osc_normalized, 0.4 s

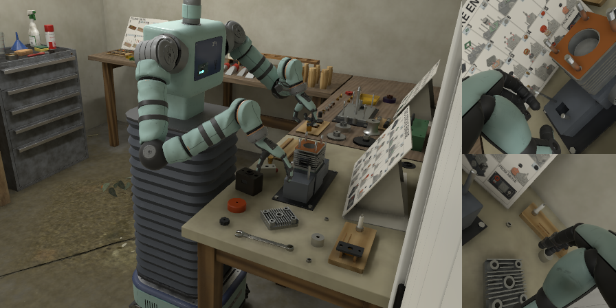R 440 -229 142, 0 1 -100, 100 0 0, 81, tips 13 -10 103, 18 89 104, 3 89 105. L 418 102 189, -12 0 -99, -99 4 12, 13, tips 14 -21 91, 14 -57 92, 5 -37 62. Base. Camera 817 -1274 694, -41 82 -41, 89 46 3

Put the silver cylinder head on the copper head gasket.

[0.081, -0.039, -0.198, -0.007, -0.008, -0.448, -1.00, 0.000, 0.000, 0.000, 0.000, 0.000, 0.000, 0.000, 0.000, 0.000, -0.166, 0.522, -0.249, -0.014, -0.046, -0.195, 0.69, 0.000, 0.000, 0.000, 0.000, 0.000, 0.000, 0.000, 0.000, 0.000, 0.000, 0.000, 0.000]
